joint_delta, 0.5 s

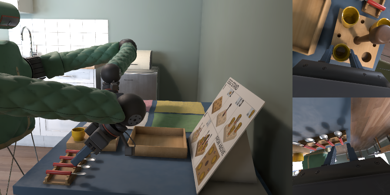R joints 111 55 -119 102 -53 113 39, 635 -376 76, -70 -8 -71, 11 -99 0, 34. L joints 106 39 -103 127 92 -56 13, 603 -18 67, 11 -40 -91, -97 -26 0, 49. Torso joints 461. Base. Camera 976 -1058 419, -20 95 -22, 98 21 2

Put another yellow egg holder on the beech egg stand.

L499498490500492509502494 B500500500
